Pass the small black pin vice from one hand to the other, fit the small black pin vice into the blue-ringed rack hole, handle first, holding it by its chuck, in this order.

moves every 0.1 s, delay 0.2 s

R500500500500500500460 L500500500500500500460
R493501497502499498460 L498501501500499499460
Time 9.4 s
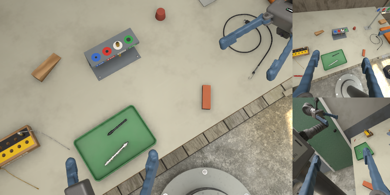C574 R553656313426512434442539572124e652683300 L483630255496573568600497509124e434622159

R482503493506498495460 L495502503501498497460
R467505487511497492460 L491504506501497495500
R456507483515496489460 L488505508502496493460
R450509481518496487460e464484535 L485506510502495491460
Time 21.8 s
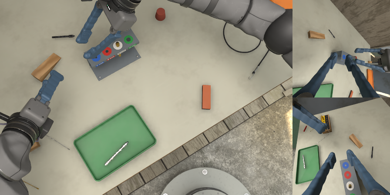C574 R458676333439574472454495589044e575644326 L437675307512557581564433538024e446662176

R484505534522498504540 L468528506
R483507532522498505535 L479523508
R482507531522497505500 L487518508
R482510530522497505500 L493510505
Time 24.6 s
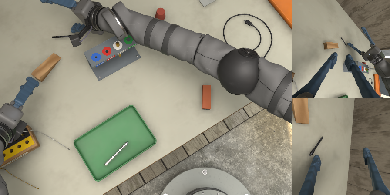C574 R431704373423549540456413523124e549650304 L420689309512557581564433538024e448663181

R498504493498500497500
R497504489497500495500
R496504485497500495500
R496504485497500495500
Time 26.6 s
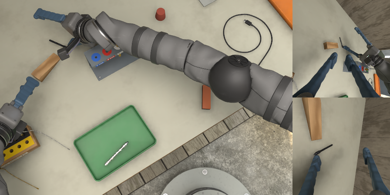C574 R427707362430561537446421529124e543646298 L420689309512557581564433538024e448663181

R494500492500505501500
R494500494
R498498499
R502489501500501502500
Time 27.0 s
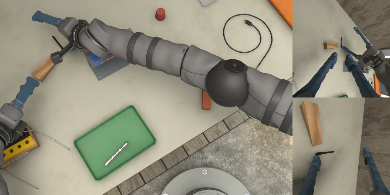C574 R425707358433562541448422534124e541646295 L420689309512557581564433538024e448663181

R508479502500500501460e530500541
R517470503500496497460
R523466500501491493460 L500500502500499500540
R528466499501486490500 L500497508501496498540
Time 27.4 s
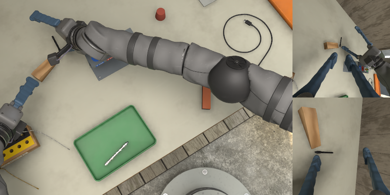C574 R426704358433561542450421535124e545647300 L420689309512557581564433538024e448663181

R532466498501483487460 L502493517501492495540
R534467498501482486460 L503490528502488492540
R536469495501481486460 L503489535503484491540
R540471494502481486460 L503491538503482490540
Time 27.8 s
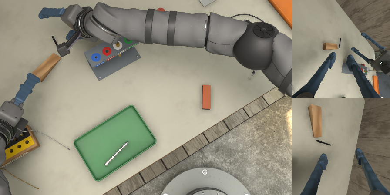C574 R436691358435568533436427525084e560637319 L421687313509556582559431541058e449664185

R543472493502480485460 L503493539503481490540
R546474491501480485500 L503496539503481490525
R548476489501481485500 L504498538503481490500
R551479486501481485500 L504501537503481490500
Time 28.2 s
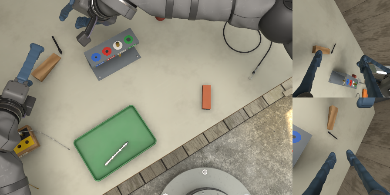C574 R448682356440577523423437509021e569630326 L422684324500553585543424548113e452665192

R552481483502481485500 L503503535503481489500
R554485480501481485500 L502506534503480489500
R555489477501481486500 L502508533503480490500
R555494474501482486500 L502511531503480490500e523499533
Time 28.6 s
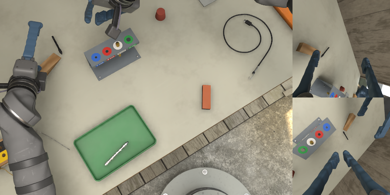C574 R465675351450586513413451490012e580620332 L423684337488551585522418553124e458667204

R552497473501482486500 L502513529503481490500e519494530
R544500474501485488500 L502515526503481490500e508483525
R535501478500488490500 L501517524503482490500e501474523
R522501486500493494500 L499522522502485492500e503473524
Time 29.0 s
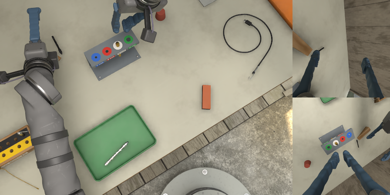C574 R483672343462592506411466470012e591613336 L424688348475551582498415552124e466666216

R510500494 L498526521501490495500e511477528
L498526516e514483525
L499522511500498499500e513487520
L498514505e508493511
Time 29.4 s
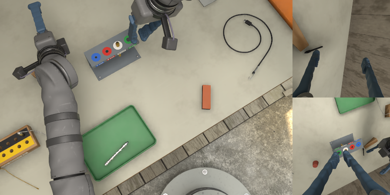C574 R493673337469595503412473461012e596610337 L424695357465551578480414547124e468658225

Le504497505
L500502501
hold
hold
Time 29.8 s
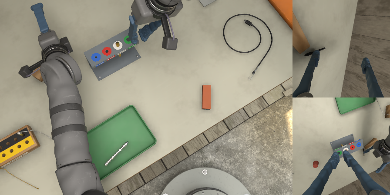C574 R493673337470595502412473461012e595610337 L424701360464552578479414547124e472655230

L496504504
L492507507
L493508507
L496508504
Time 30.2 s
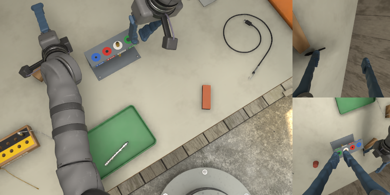C574 R493673337470595502412473461012e595610337 L423701360464552578479414547124e473654231

L498507501
L500505500
L502503498
L504503495498500499500
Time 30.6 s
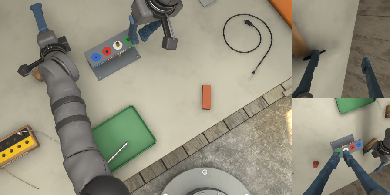C574 R493673337470595502412473461012e595610337 L421704362465552578479414547124e479650238

L506503491496500498500
L509504487494500497500e479508480
L512504483493500497500e474505477
L515505480492500496500e473500477
